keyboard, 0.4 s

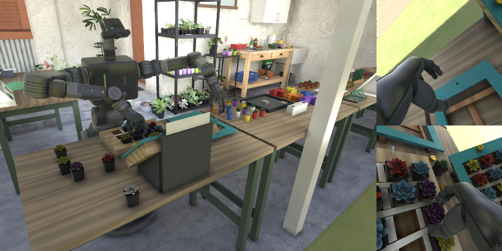R -245 548 1107, 0 100 0, 99 0 -13, 56, tips 15 10 125, 24 82 126, 6 81 126, -10 42 56, -22 42 51. L 169 465 1249, 0 100 0, -61 0 79, 57, tips 15 -11 124, 23 -83 125, 6 -82 125, -10 -40 66, -21 -39 60. Base. Camera 627, 1 41 91, 100 -3 0

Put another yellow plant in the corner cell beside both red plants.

R> a28 r45 s21 q13 thumb 0 2 0 ring 0 -1 5 little 1 -4 5
